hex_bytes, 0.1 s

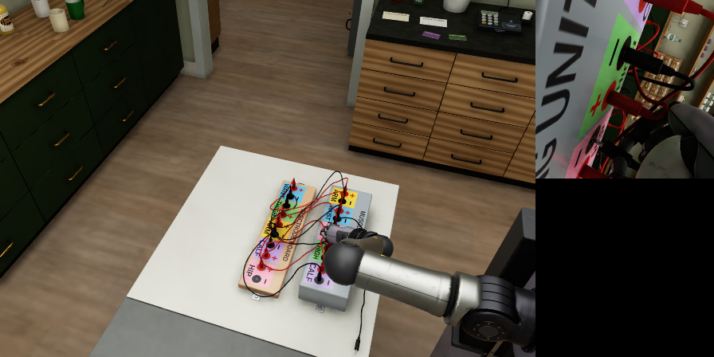R 202 1084 901, -3 53 85, -100 -6 0, 0, tips 13 30 90, 15 47 93, 5 38 53, -8 36 47. Base. Camera 1185, 0 69 72, 100 -1 0

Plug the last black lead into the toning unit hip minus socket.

80E8018147EC7FF822FFF800800800800800800800800800800800800800800800
